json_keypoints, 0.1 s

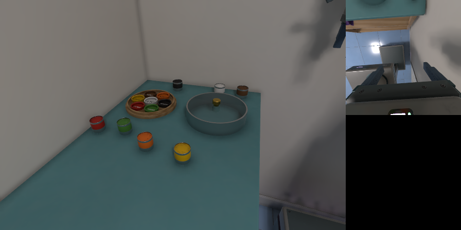R 279 -218 1110, 0 0 -100, 0 -100 0, 110. Base. Camera 575 546 1294, 31 -77 -55, -94 -34 -5
{"arm": {"points": [278.7, -218.0, 1230.5, 278.7, -153.0, 1110.4, 278.8, -283.0, 1110.5]}, "base": [0.0, 0.0, 0.000]}

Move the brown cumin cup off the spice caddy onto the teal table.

{}
